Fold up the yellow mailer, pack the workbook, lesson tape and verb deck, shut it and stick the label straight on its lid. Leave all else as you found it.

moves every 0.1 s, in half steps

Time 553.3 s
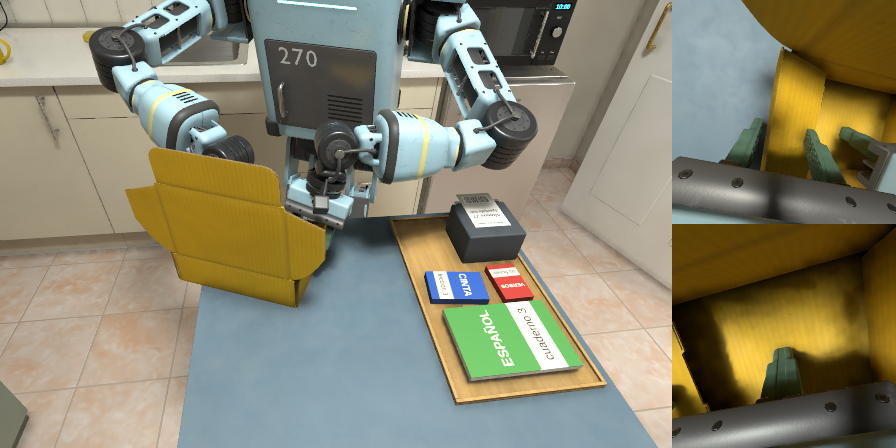C540 R460653402507598483404511527000e399572455 L491640391476594475407485533051e579589419

L508560499459488483495
L514540497471490486500
L514516495487496493478
L513506493
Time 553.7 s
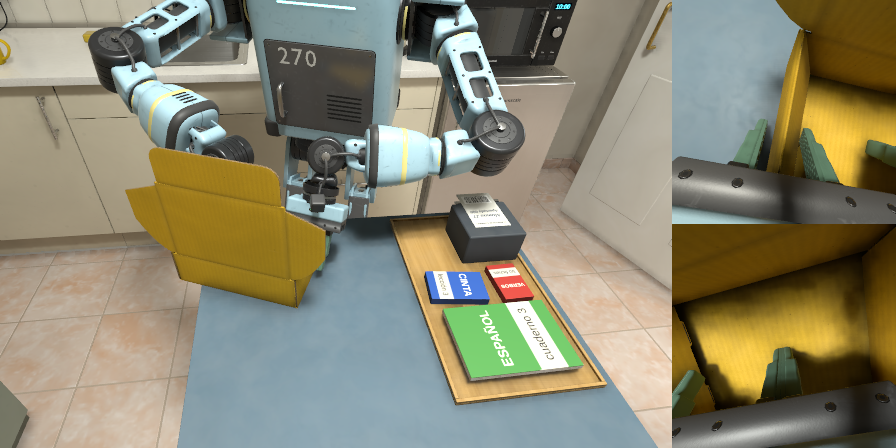C540 R460653402508598483404512527000e399572455 L492648392485588455404499529034e577594421

L513500491500498498466
L513496491
L507494493
hold
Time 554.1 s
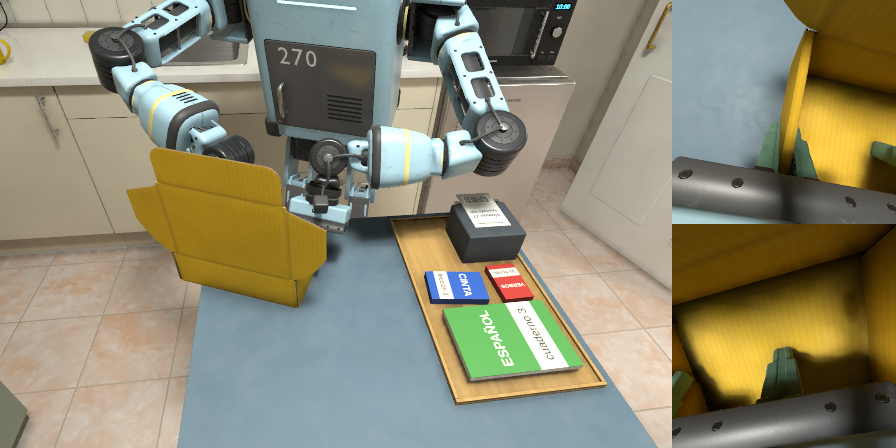C540 R460653402508598483404512527000e399572455 L494648391486588455404499528010e578594421

hold
hold
L500496494500500500505
L500508494
